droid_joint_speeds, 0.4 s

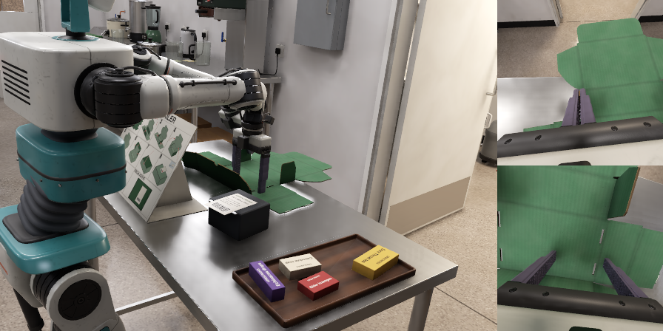R joints 91 5 -115 52 -74 71 -134, 575 -61 15, 0 0 -100, -2 -100 0, 113. L joints 89 7 -117 39 -83 49 -144, 737 123 48, 46 -4 -89, -2 -100 3, 3. Torso joints 387. Base. Camera -367 -1053 573, 65 68 -34, 74 -67 7

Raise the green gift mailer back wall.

[-0.06, -0.02, -0.01, -0.06, -0.02, -0.04, -0.02, 0.00, -0.01, -0.02, 0.01, -0.03, 0.01, 0.01, -0.02, 0.96, -0.002, 0.000, 0.000, 0.000]
